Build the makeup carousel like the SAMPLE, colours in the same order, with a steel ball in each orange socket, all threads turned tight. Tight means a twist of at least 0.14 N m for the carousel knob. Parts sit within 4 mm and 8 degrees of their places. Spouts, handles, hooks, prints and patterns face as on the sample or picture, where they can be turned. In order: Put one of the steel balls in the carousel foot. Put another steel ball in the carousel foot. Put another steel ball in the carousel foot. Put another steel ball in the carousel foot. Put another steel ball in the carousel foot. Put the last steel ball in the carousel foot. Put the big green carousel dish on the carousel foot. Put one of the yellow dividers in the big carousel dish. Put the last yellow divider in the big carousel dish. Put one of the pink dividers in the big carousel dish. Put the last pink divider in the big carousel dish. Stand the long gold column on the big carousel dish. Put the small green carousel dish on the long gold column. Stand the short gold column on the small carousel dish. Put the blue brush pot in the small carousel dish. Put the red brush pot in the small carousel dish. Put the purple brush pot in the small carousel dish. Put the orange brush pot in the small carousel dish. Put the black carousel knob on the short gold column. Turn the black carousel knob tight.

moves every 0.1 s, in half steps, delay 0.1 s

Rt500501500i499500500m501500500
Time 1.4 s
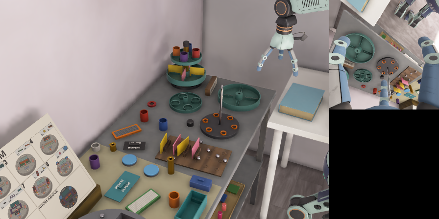C535 R608688594500600500467500406142t500418647i571541647m429541647e657599527

R500494500t500512500i490494500m510494500
R498484498
R484488491500502500500t500510499i491495499m509495499
R463504481500504500500t500507499i491495499m509495499
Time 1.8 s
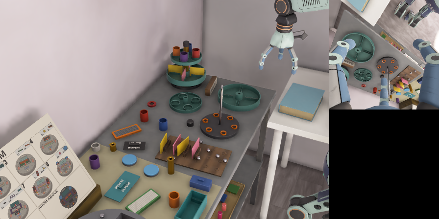C535 R608686593500600500466500406126t500429647i561535647m439535647e657599527

R444524469500506500500t500506500i490495500m510495500
R430540460500508500500t500506500i490494500m510494500
R423550457500510500500t500506500i489494500m511494500
R421550458498510500500t500507500i490494500m510494500
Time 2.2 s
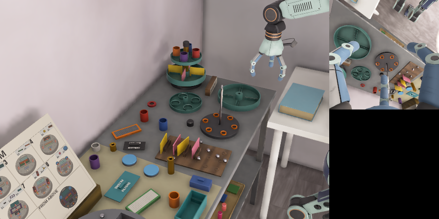C535 R595692586501600501461501408104t500437647i550529647m450529647e655599529

R419550456498510502500t500508500i490494500m510494500
R419550456500510502500t500508500i490494500m510494500
R419550456500510502500t500509500i490494500m510494500
R419552456498510502500t500509500i490494500m510494500
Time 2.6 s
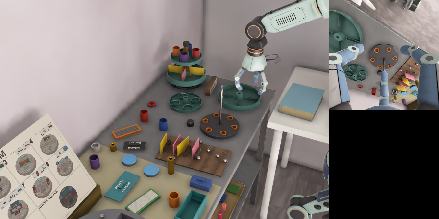C535 R577703576501600501454501411079t500446646i538522647m462522647e646602535

R421552458498510500500t500511500i490494500m510494500
R421550458500510500500t500512500i490494500m510494500
R419550456500510502500t500512500i491494500m509494500
R419550456498510502500t500512500i495497500m505497500
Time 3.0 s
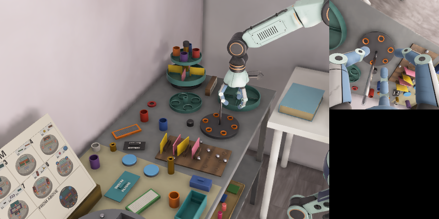C535 R560714566501600500448501415052t500460647i527515647m473515647e632608539

R419550456498510502500t500512500i496498500m504498500
R421550458500510502500t500502500i496498499m504498499
R423552457500510502500t500509497i485492494m515492494
R424556459500510502500t500503499i496498499m504498499
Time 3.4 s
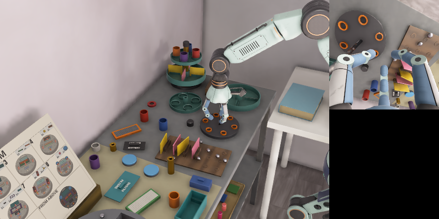C535 R543725556501600500441501419036t500470647i521512646m479512646e617617539

R433556465498510502500t500511497i491495496m509495496
R447554472498508502500t500500502i507504503m493504503
R466544483500506502500
R484532491
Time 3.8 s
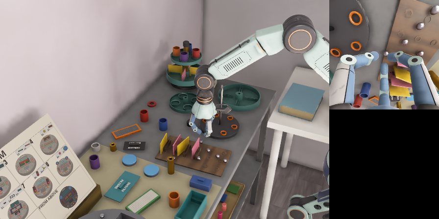C535 R529737548501600500436500423024t500477645i516509645m484509645e603628538

R495518497i504502501m496502501
hold
hold
R500500500t500502500i499500500m501500500
R498510500t500506500i496498500m504498500
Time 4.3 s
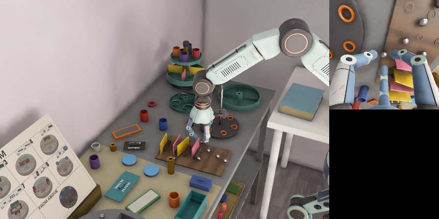C535 R528740547500600500435500424034t500475647i522512646m478512647e601631538

R496520501
R496524501t500506500i496497500m504497500
R498524500t500506500i496497500m504497500
R500518500t500506500i496497500m504497500
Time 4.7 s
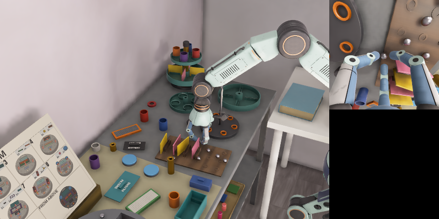C535 R528744548500600500435500424024t500481647i518511647m482511647e599633538

R500510500t500506500i496498500m504498500
Rt500506500i495498500m505498500
Rt500506500i495498500m505498500
Rt500502499i498499499m502499499
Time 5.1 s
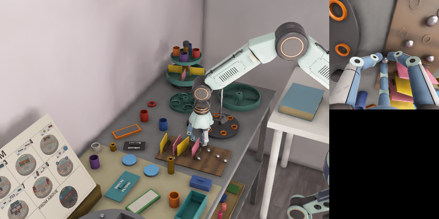C535 R527747548500600500435500424013t500488647i514508647m486508647e598634538

Rt500505497i494496496m507496496
Rt500507495i490494493m511494493
Ri490494494m510494494
R500498500
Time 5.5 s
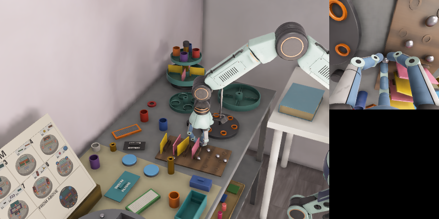C535 R527747548500600500435500424011t500489647i513507646m487508647e598634538

R500486500
R502472500
R513450501500506500500
R527434502500512500500
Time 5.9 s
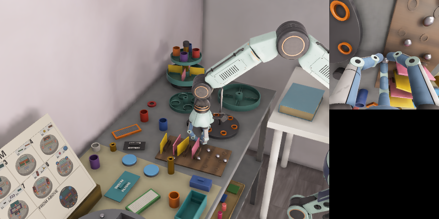C535 R528744547500600500435500424011t500489646i513507646m487507646e599633538

R550438506500516500500
R573452509500518500500
R590470511500518500500
R597486512500518498500
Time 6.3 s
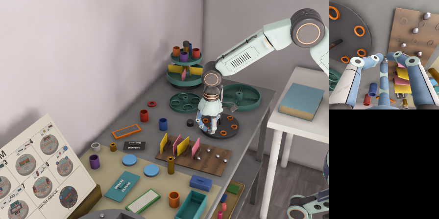C535 R538731549499600500427500431011t500489646i513507646m487507646e610621537

R598498516500518498500
R597502522500520498500
R586504537500518498500
R567506553500516498500
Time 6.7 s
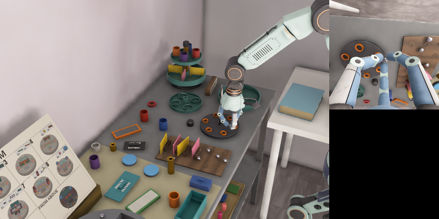C535 R560730553499600500418499443011t500489646i513507646m487507646e625611537

R537506570500516498500
R511506581500518498500
R489508590500518500500
R475512591502518500500
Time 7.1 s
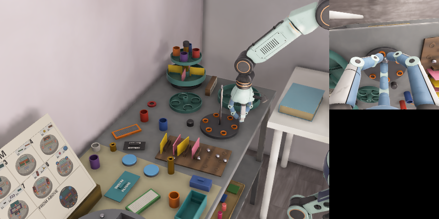C535 R569731568500600499411500453011t500489646i513507646m487507646e628610542

R474520579502516500500
R480528560502512500500
R489528535502508500500
R495522513
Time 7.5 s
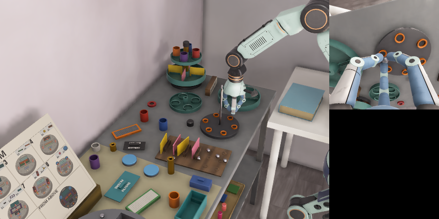C535 R564735585500600499407500464011t500489646i513507646m487507646e621617550

R498512502
hold
hold
hold
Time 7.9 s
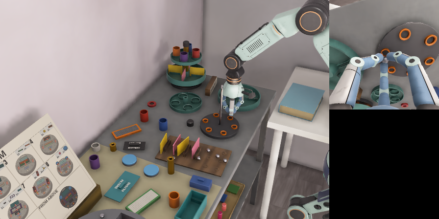C535 R563738587500600500406500466011t500489646i513507646m487507646e619619552

R500504500i490496495m509495495
R500510500
R500518500
R500520500
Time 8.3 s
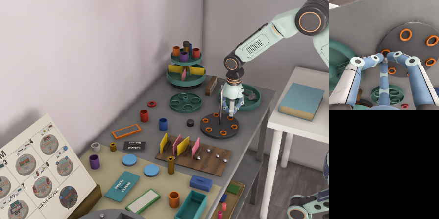C535 R563740587500600500406500466011t500489646i513507646m487507646e618619552

R500516500
R500510498
R500506498
R500502500
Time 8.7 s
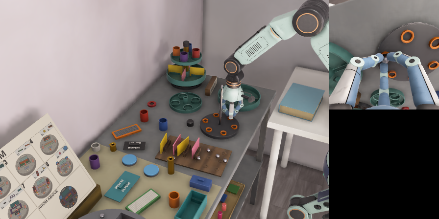C535 R563743586500600500406500466011t500489646i513508646m487507646e617621553

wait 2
Rt500505498i493496497m508497497
R500498500t500502499i498499499m503499499
R500496500t500499500i501501500m499500500
R500492500t500497500i503502500m497501500
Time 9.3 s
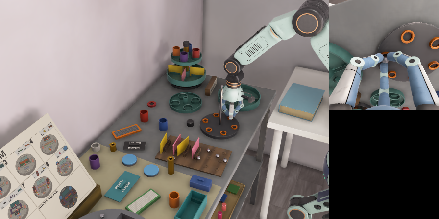C535 R563743586500600500406500466012t500489646i513508646m487508647e617621553

R500482500t500495500i504502500m496502500
R502470498500502500500t500487500i509505500m490506500
R507454484500508500500i506503500m494504500
R513446466500512500500
